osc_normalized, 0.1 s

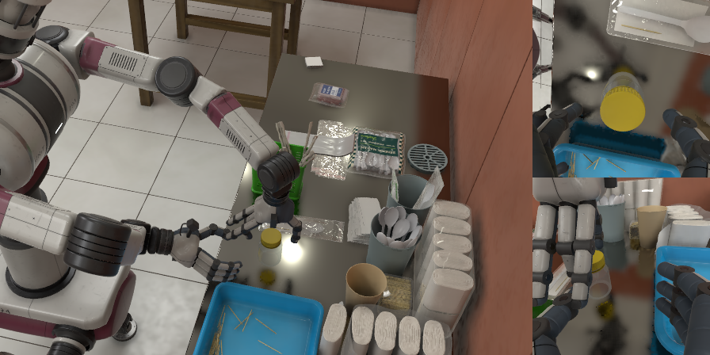R 605 -51 100, 93 24 -28, 25 -97 1, 84, tips 0 -53 145, 23 49 147, 0 49 146, -23 48 146. L 685 26 95, -2 3 -100, 99 15 -2, 93, tips 0 58 145, 23 -103 129, 0 -52 147, -23 -105 127. Camera 802 -920 1272, -10 69 -72, 98 19 5

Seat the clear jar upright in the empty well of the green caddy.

[-0.010, -0.113, 0.054, -0.005, 0.061, 0.019, -0.30, 0.000, 0.000, 0.000, 0.000, 0.000, 0.000, 0.000, 0.000, 0.000, 0.000, 0.000, 0.000, 0.001, 0.001, 0.003, 0.017, -0.003, 0.117, -0.22, 0.000, -0.013, 0.001, 0.000, 0.000, 0.000, 0.000, 0.021, 0.001, 0.000, 0.000, 0.000]
